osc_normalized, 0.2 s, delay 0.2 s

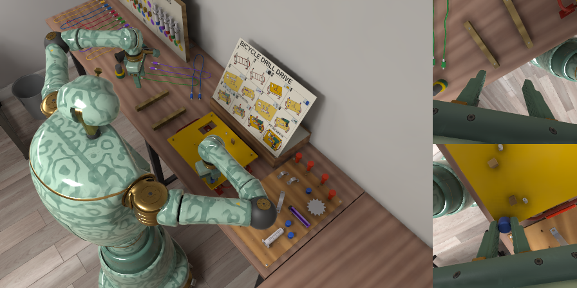R 336 -195 109, 0 0 -100, 93 -36 0, 20. L 405 302 227, 0 0 -100, -78 -63 0, 60. Base. Camera -129 -698 1349, 39 40 -83, 72 -70 0

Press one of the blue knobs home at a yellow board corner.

[0.002, -0.001, -0.029, 0.000, 0.000, 0.000, 1.00, 0.000, 0.000, 0.000, 0.000, 0.000, 0.000, -0.10, 0.000, 0.000, 0.000]
